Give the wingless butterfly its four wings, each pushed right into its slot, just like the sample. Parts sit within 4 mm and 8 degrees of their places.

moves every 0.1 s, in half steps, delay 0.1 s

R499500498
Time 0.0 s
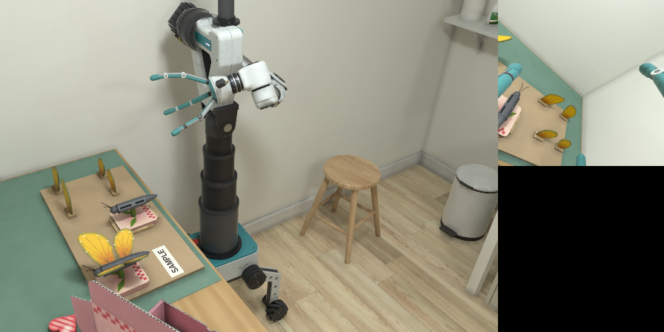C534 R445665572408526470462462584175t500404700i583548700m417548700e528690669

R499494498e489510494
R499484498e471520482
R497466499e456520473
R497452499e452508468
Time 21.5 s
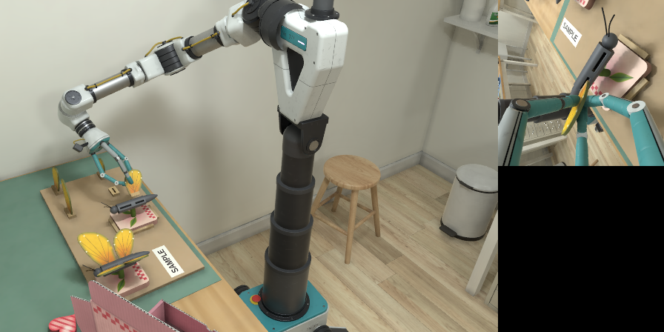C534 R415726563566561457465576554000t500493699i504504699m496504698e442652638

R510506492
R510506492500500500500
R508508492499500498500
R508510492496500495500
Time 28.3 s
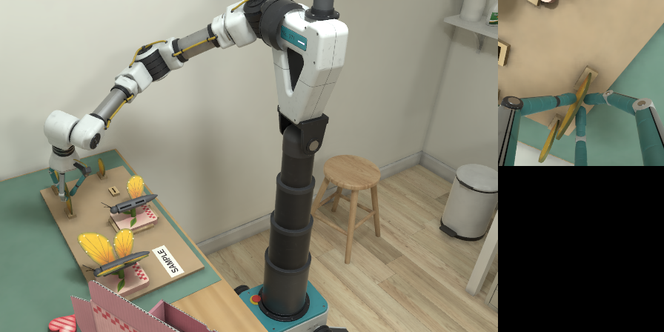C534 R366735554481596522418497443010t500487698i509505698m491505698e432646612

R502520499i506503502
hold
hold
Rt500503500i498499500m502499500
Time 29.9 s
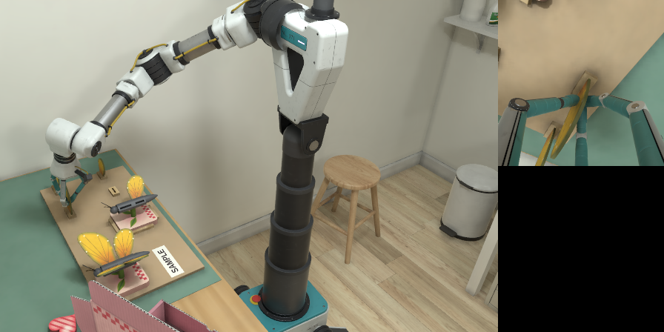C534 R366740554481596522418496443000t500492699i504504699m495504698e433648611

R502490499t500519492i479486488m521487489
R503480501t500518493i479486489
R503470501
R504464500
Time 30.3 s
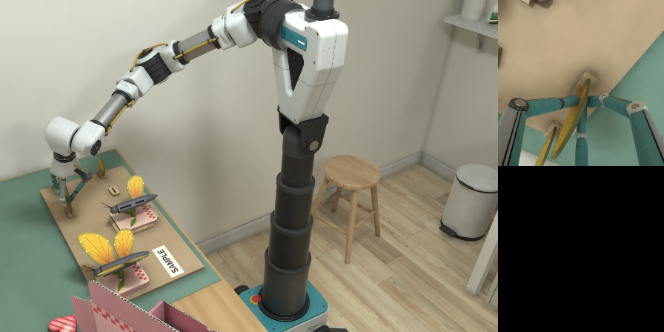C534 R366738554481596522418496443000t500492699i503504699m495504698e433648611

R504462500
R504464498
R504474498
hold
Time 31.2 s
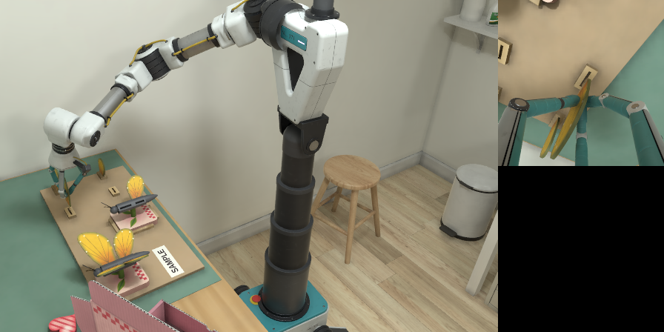C534 R367732554481596522418496443000t500492699i503504699m495504698e432645613

R529450486514480498500
R540452481518474497500
R545456477522468495500e488478481
R548460476526464494500
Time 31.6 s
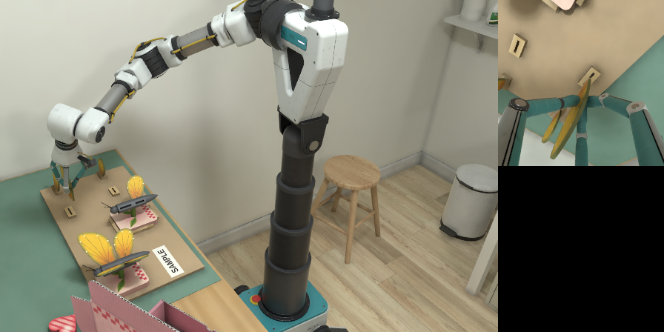C534 R371725552479594527425502434000t500492699i503504699m495504698e431643612

R553466476527462493500
R555470475528460495500
R556474474528460495500
R558474474528462495500
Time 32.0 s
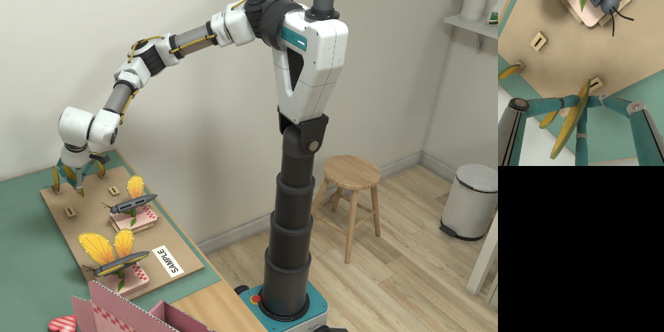C534 R379719548475590536442516420000t500492699i503504699m495504698e429640608

R562476472527462493500
R564480471527462493500e493484462
R564482471528460495500e487464458
R566484471528460495500e482448451
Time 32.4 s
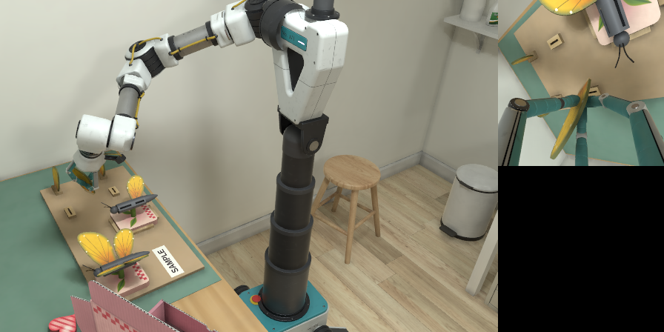C534 R388715544469585543462531413000t500492699i503504699m495504698e428640603

R567488472528460495500e482440447
R568492472527462493500e486440441
R567496474527462493500e490438435
R565498475527462493500e494438429
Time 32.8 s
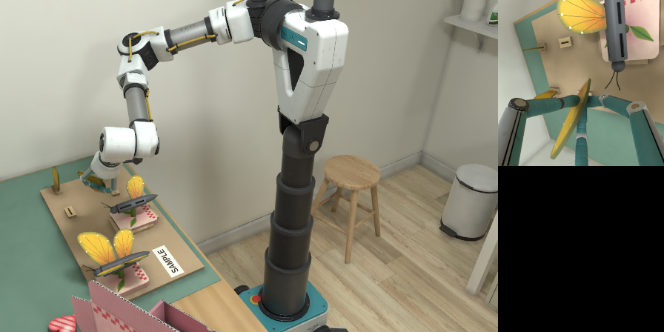C534 R399713540460578548484546412000t500492699i503504699m495504698e425630594

R564500478527460493500e499440425
R562502478527460493500e505454429
R561506481527462493500e511478437
R558510483528462495500e516498444
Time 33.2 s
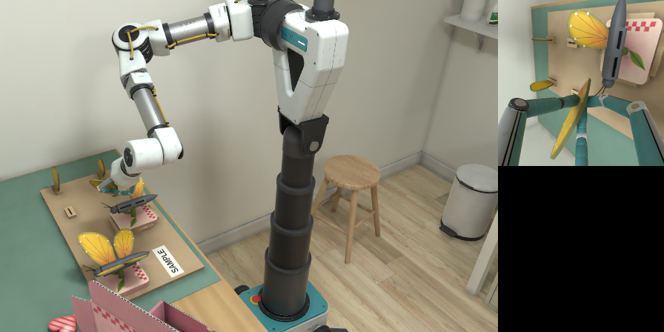C534 R408713536452572550506559420000t500492699i503504699m495504698e425621581

R556512483526462496500
R551514483526462494500
R548518486524466494500
R546522490522470495500
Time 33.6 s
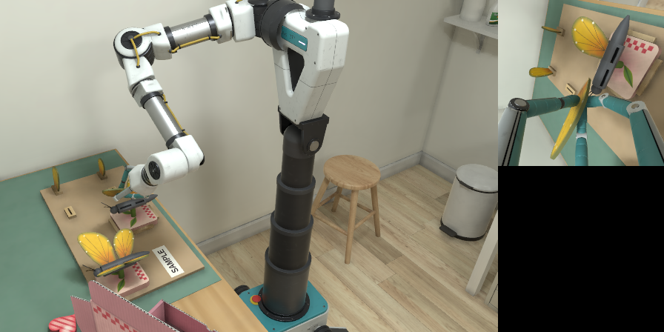C534 R416715533443566549525570433000t500492699i503504699m495504698e428621572

R541526494518474497500
R535530496514478496500
R523532503510484498500
R512532508
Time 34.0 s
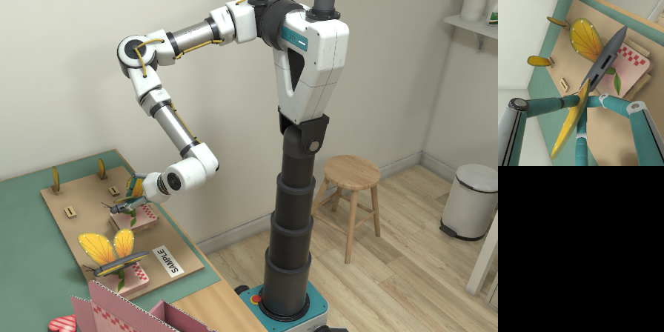C534 R422720532437562546536576446000t500492699i503504699m495504698e431624566

R506524508
hold
hold
hold
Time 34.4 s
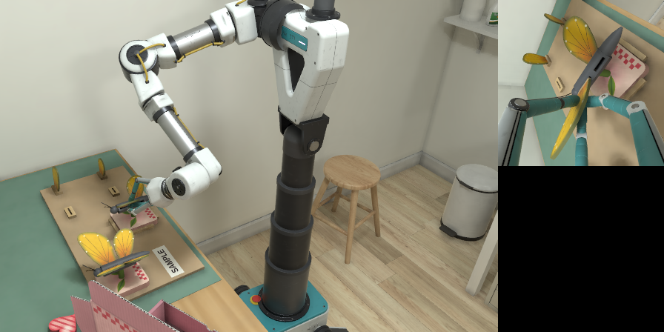C534 R423724533436562546537577448000t500492699i503504699m495504698e432627565

R499504503496496502500
R493510505494494502500
R492512508494494502500
R493510509496496502500
R495508509
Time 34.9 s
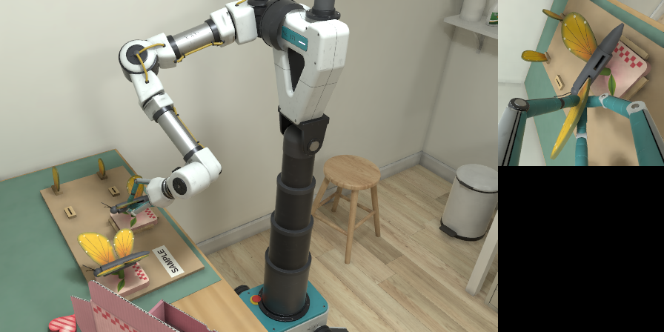C534 R422725533434562543538576447000t500492699i503504699m495504698e431627567

R496506506
R498508505
R499508507503500501500
R499510507506500504500
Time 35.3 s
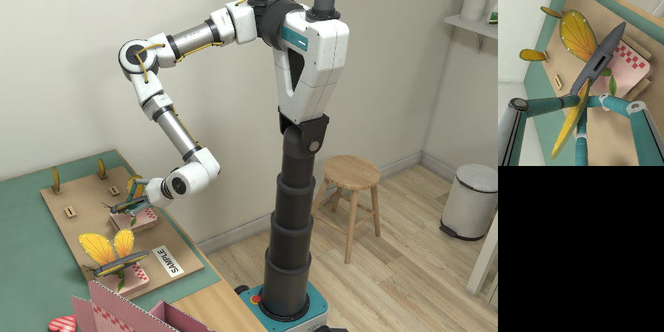C534 R421727535434563542538576447000t500492699i503504699m495504698e431628568

R500512504507500506500
R501512502509500507500
R501508502509500507500
R501504502
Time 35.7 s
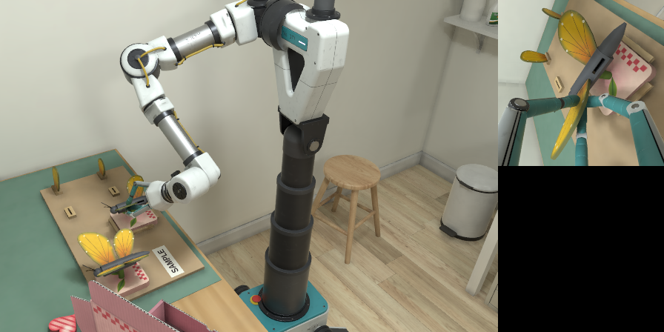C534 R420729536432559544536578449000t500492699i503504699m495504698e432630566

hold
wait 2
Rt500509497i489493495m511493495
Rt500499500i500500501m500500501
Ri501500500m499500500
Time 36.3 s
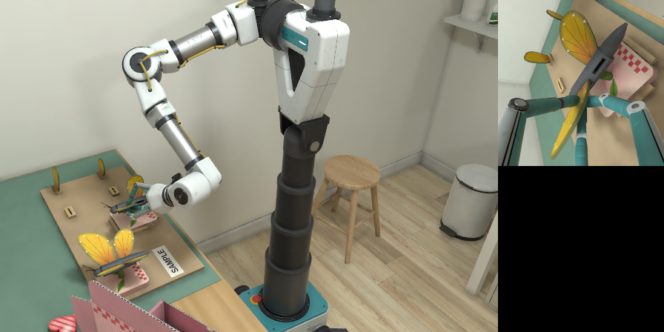C534 R420729536431557546535581452000t500492699i504504699m495504698e433631565

Rt500499500i501501500m499501500
Rt500499500i502501499m499501499
Rt500498500m498501500
Rt500491500i511505500m492504500
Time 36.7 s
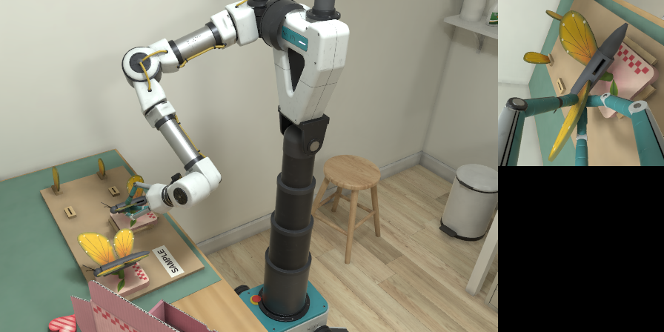C534 R420730536431557546535580452005t500489699i506506699m493505698e433631565

R504498498t500489500i513506501m489505501
Ri510504501
Rt500497500
Rm498501500
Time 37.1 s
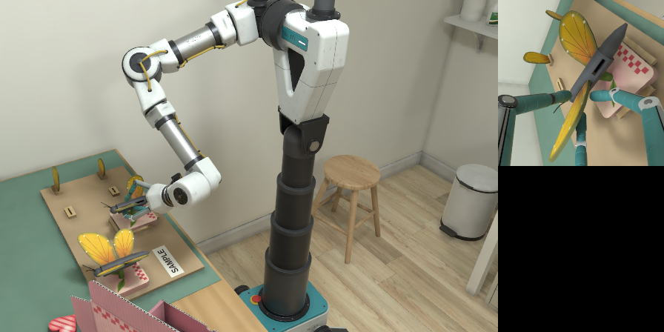C534 R420730536431557546535580452029t500478699i518511700m482510699e433631565

hold
R506492493e502494490
R515482483e504490483
R525468466
R535456453
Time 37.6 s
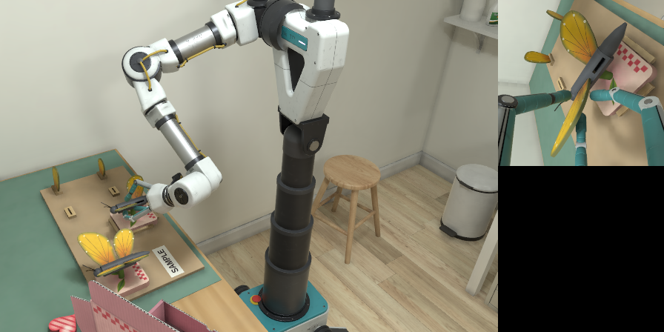C534 R421728535431557545535580452030t500478699i518511700m481511699e433631564

R534440447498502501500
R527428445494508502500e508452458
R504428464489516505500e497436473
R476440490483526507500e486444502
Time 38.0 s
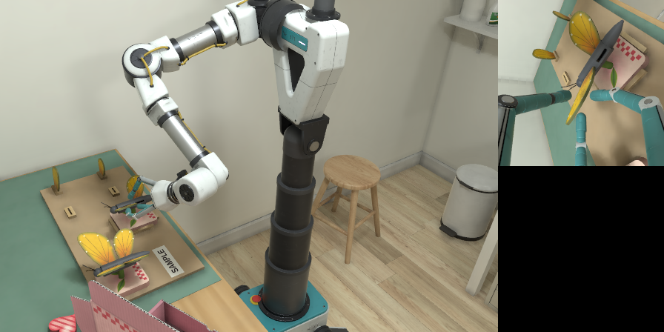C534 R425719526432557546533580449030t500478699i518511700m481511699e435627558

R454458519477532507500t500504500i498498500m503498500e471462540
R441472535474536506500t500504499i494496498m506496498e464472560
R437480541473536507500t500501500i498499500m501499500
R436482544473538507500t500502500i496498499m503498500
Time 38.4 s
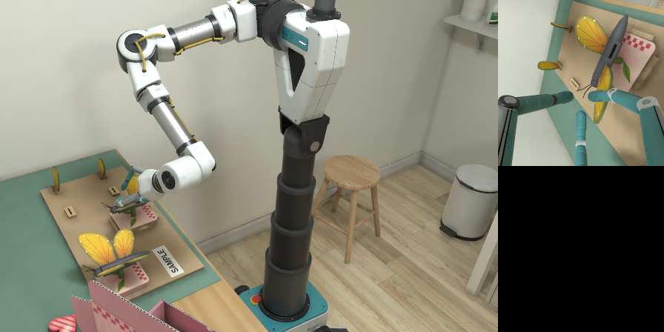C534 R418712529439561550519573435021t500482699i514508699m485508698e431619562

R434484545473538509500t500509498i489494497m510494497
R429486549473538509500t500501500i498499500m501499500
R426490552473536509500t500497501i505503501m496502501
R423492556473536509500
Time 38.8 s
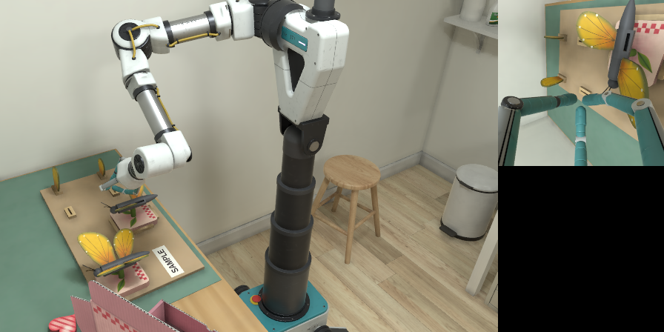C534 R407711537447566553500562422012t500485698i509505698m489506698e426616574

R421492559473536509500m497502501e480482582
R419494560473536509500i501501501
R417496560472536510500
R416498563472536510500
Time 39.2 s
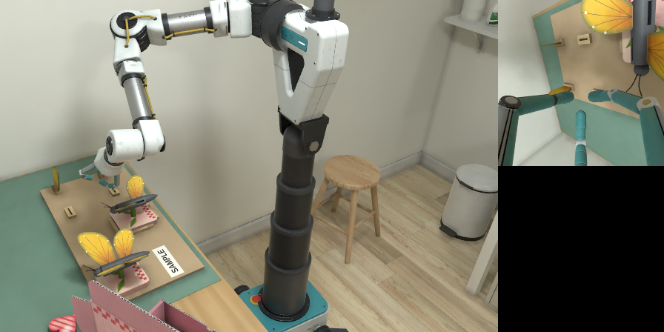C534 R394710547455572552480549415023t500482699i516509699m484509699e423614588

R417500565473536507500
R417502565473536507500
R418504564473536509500
R420506563473536509500e503500564
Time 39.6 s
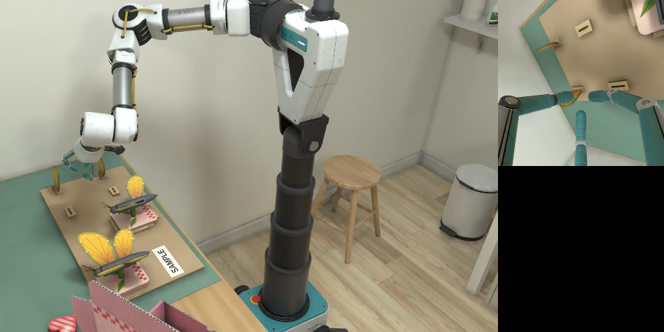C534 R380711558463579549459534415023t500482699i516509700m484509699e421613602

R422506563472536510500e503500559
R425508559472536510500
R429510558472536510500
R432512556473536509500
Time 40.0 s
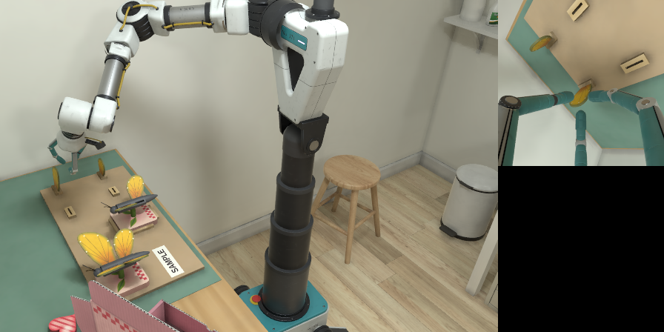C534 R367713568468584543440518422023t500482699i516509700m484509699e422613613

R436512555475534508500
R438514549477532507500
R442516548479528507500
R447520544481524506500e504512516
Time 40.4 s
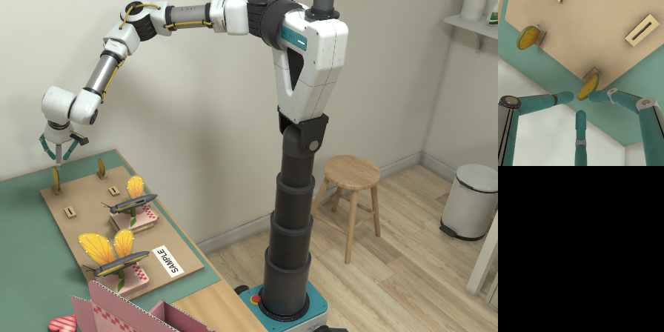C534 R355717577473589537425505434023t500482699i516509700m484509699e423615620

R453522539485518506500
R465526530489512505500
R477522518
R490514508
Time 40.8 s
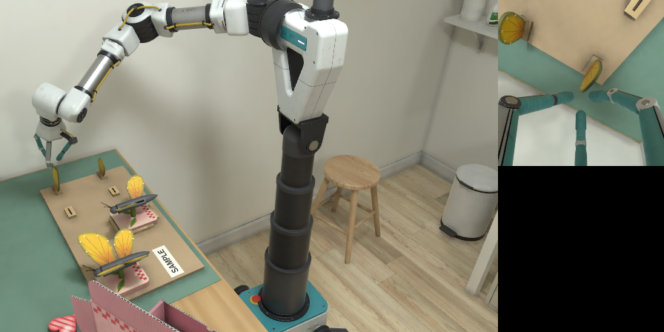C534 R348721583474591532418498442023t500482699i516509700m484509699e424617622

hold
hold
hold
R503512501500502500500
R503530501498504501500t500502500i498498500m502499500
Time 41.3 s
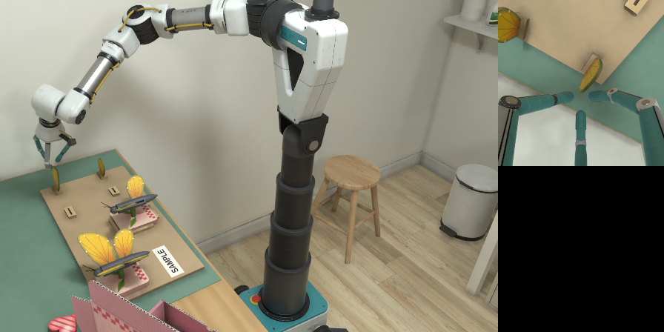C534 R346723584474591532418497442023t500482699i516509700m484509699e424618622

R502548499t500503499i495497498m504498499
R503558497t500509497i488493495m511494496
R501558497t500501500i498499500m501499500
R503556497t500506499i493496498m507496498
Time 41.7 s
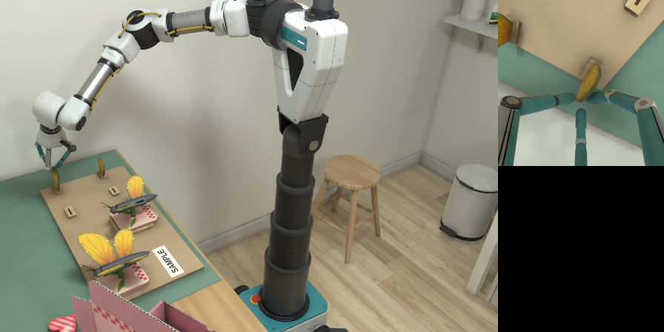C534 R346730584475591532417496444012t500486698i510506697m489506698e425622619

R502544499t500496502i506503503m495503503e502526473
R502534499
R502518499i508504503
Ri503502500
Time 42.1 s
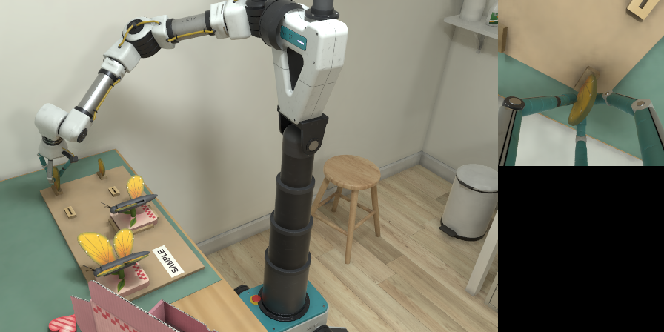C534 R346738584475591532417496444014t500485699i511506699m489507699e425627615

hold
Rt500503500i496498500m503498500
Rt500505500m505497500
Rt500505500i496498500m505497500
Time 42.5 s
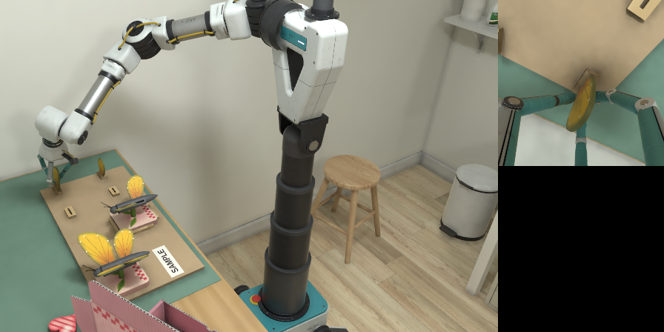C534 R346740584474591531417496444017t500485699i513508699m488507700e425627614

Rt500505500i495497500m505497500
Rt500505500i495497500m505497500
Rt500500499m501499500
Rt500499499i495496499
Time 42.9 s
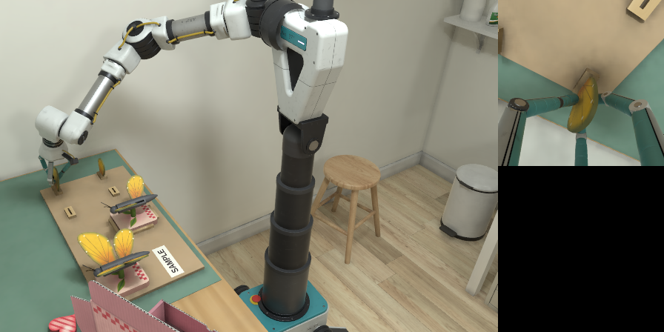C534 R346740584474591531417496444005t500490700i507505700m493505700e425627615

Rt500507498i494496497m507495497
Rt500515495i486491493m517490492
Rt500521492i478487488m525486487
Rt500520492i477485487m524484487
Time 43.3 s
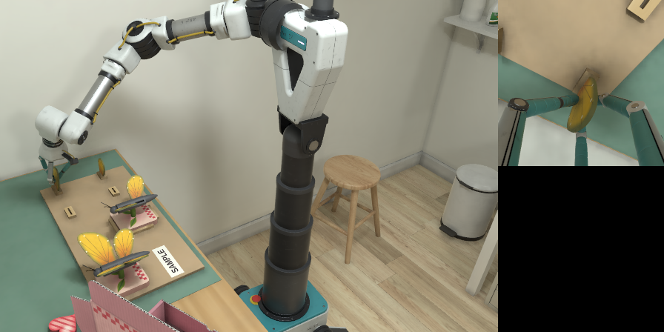C534 R346740584474591531417496444001t500491699i505504699m495504700e425627615

R504490500i478486488m524485487
R504480500
R504470500
R504464500
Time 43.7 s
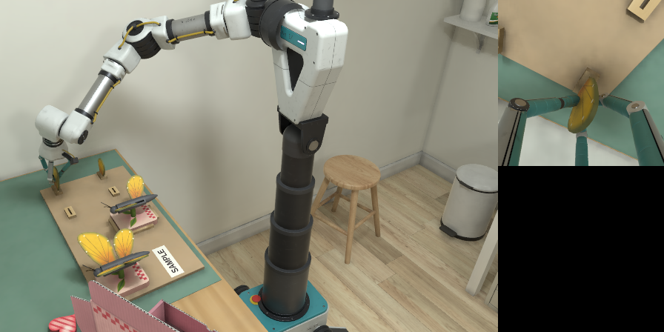C534 R346739584474591531417496444000t500492699i504504699m496504699e425627615

R504462500
R504462498
R504474498
hold
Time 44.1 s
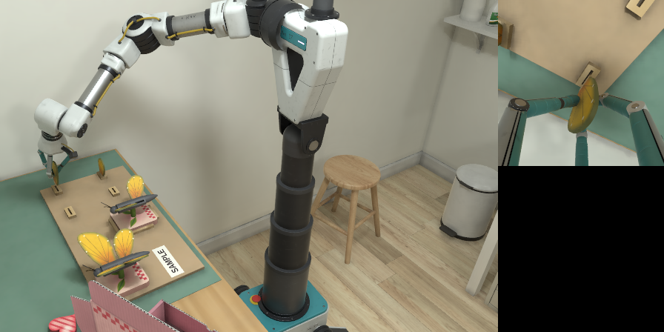C534 R346733584474591531417496444000t500492699i504504699m496504699e425624618

hold
hold
R509480496500506496500
R515466494499512492500
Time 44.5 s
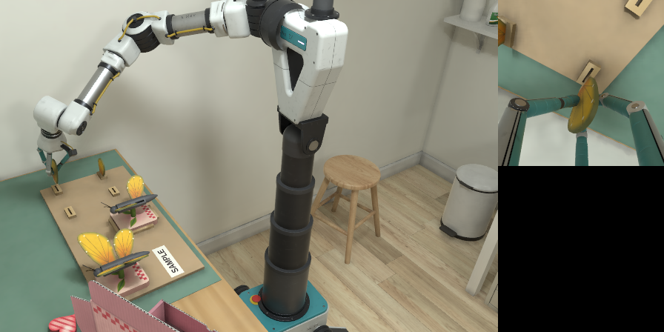C534 R346732584474591531417496444000t500492699i504504699m496504699e425623618

R522458491499520487500
R528464489498528484500
R533470486495534478500
R534474484494538476500
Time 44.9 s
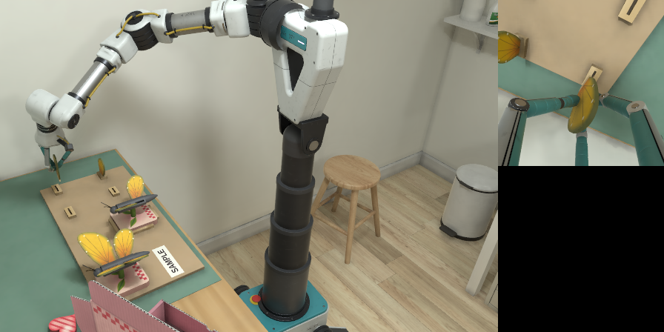C534 R350726583485593533411502454000t500492699i504504699m496504699e424621617

R539478484496540474500
R540480486496540474500e495504441
R543482484496540474500
R543482484496540474500
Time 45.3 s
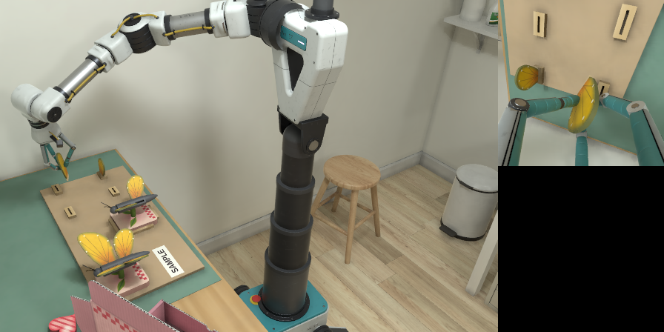C534 R357724580507595531404515476000t500492699i504504699m496504699e423621610

R547484483496540474500
R549486482496540474500
R551488483496540474500
R551490483496540474500
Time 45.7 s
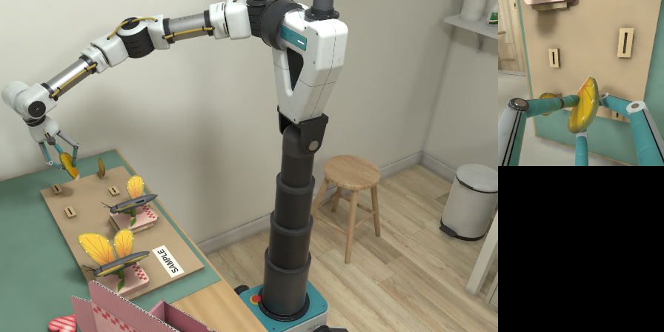C534 R366721576528593524404529498000t500492699i504504699m496504699e423622602

R554490484496540474500
R556490483496540474500
R556492483496540474500
R558494484496540474500
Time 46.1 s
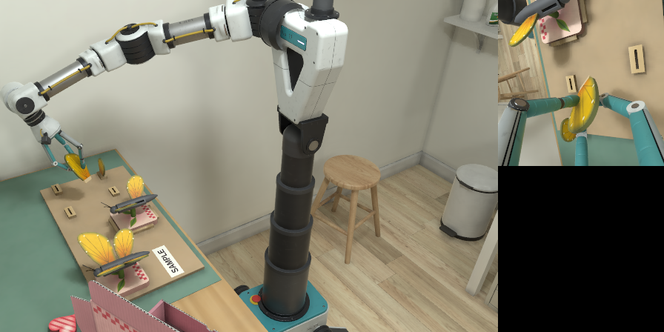C534 R375720573546588512412543518000t500492699i504504699m496504699e424625597

R558494483494542474500
R558494484494542474500
R557496487496542474500
R557498485496540474500
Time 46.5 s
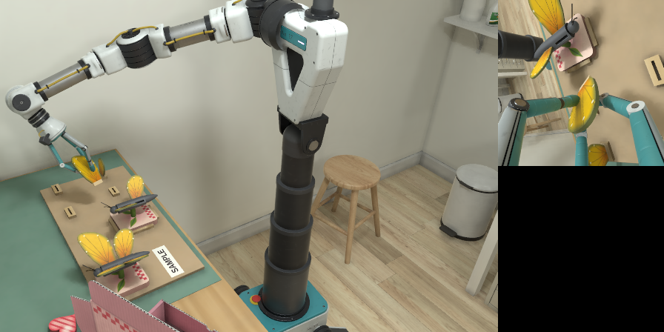C534 R384719569560580497426557536000t500492699i504504699m496504699e425628596

R556500483496538474500
R557502485494538474500e505514548
R554502484494536476500
R554506484496532480500
